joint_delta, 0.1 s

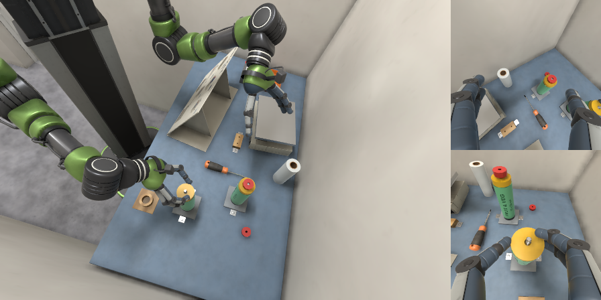R joints -14 3 96 52 -81 40, 559 29 194, 61 44 -65, 67 -74 13, 43, tips 0 -31 145, 12 23 145, -12 35 147. L joints 26 6 122 57 -101 70, 568 310 361, 70 -2 -71, -3 -100 -1, 126, tips 0 75 145, 12 -74 147, -12 -74 147. Torso joints 789. Base. Camera 719 -46 815, -28 38 -88, 61 78 13

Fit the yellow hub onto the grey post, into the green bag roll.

R502502500502493497503t500498500i500502500m500502500 B500500500
